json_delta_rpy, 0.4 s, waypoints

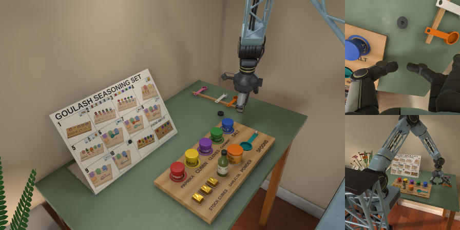R 622 -322 72, 1 -6 -100, 32 -94 6, 20, tips 0 -23 158, 30 124 157, 0 20 160, -30 124 157. Camera 166 518 686, 60 -55 -58, -70 -72 -5

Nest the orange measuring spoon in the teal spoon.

{"arm": {"position": {"x": 38.4, "y": -32.1, "z": -4.6}, "rotation": {"roll": -0.3, "pitch": -0.8, "yaw": 28.0}, "grip": 0.12, "thumb": {"thumb_x": 0.0, "thumb_y": 0.1, "thumb_z": 0.0}, "index": {"index_x": 0.0, "index_y": -0.8, "index_z": 0.4}, "middle": {"middle_x": 0.0, "middle_y": 0.3, "middle_z": -0.1}, "ring": {"ring_x": 0.0, "ring_y": -0.6, "ring_z": -0.1}}}
